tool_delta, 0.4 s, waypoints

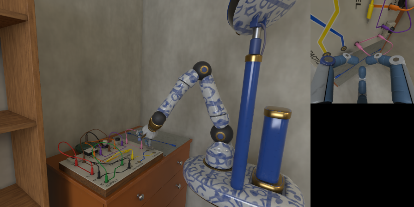R -48 418 1064, -30 71 64, -31 -71 64, 18, tips 0 -17 133, 15 8 132, -15 9 132. Base. Camera 1439, 1 18 98, 100 -4 0

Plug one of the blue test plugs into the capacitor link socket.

R480515479530494495499i499500501m499500500 B500500500
